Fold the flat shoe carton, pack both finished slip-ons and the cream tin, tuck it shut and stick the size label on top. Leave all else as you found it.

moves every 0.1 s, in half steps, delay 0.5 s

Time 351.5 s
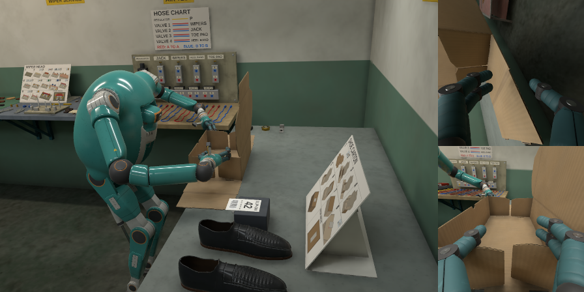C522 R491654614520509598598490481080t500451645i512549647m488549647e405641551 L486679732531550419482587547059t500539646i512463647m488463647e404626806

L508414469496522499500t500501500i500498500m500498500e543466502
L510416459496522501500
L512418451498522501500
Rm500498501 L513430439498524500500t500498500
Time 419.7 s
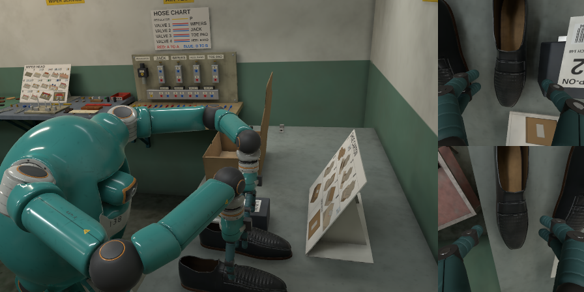C522 R505653438504599511526488596097t500442646i512556647m488556647e451606379 L517654491497599489531512594100t500559646i512442646m488442647e493598568

R501536504 L499536494
R502548507 L498550491
R502554507 L498554491
R501560506 L496558491e500524492
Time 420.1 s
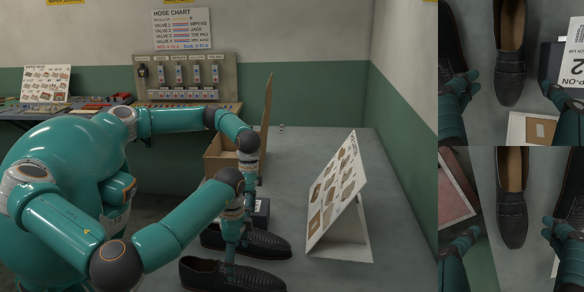C522 R506653438503599511526488596100t500441646i512558647m488558647e451606379 L517654491497599488530512594100t500559646i512442646m488442647e492598568

R502556507 L496558493e498522491
R502546507 L499548496
R503532505t500505500i500497500m500497500 L500536498t500495500i500505500m500504500
R499520504t500513500i500489500m500489500 L498522500t500487500i500513500m500512500
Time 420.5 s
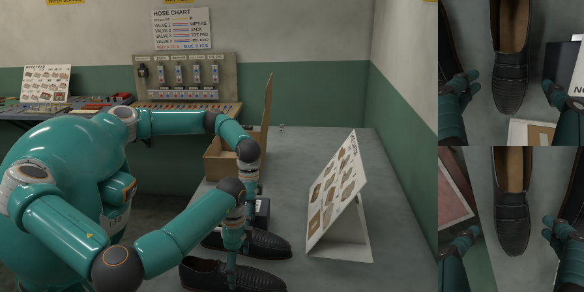C522 R506662439503599511526488596100t500441646i512558647m488558647e451610380 L517662490496599489531512594100t500559646i512442646m488442647e492602567

R500506500500502500500i500489500m500489500 L500510502498498501500m500512500
R500498500i500489500m500489500 Li500512500m500512500
Rt500504500i500489500m500501500 Lt500507499i500512500m500512500
Rt500493500i500500499m500499500 Li500512500m500500501
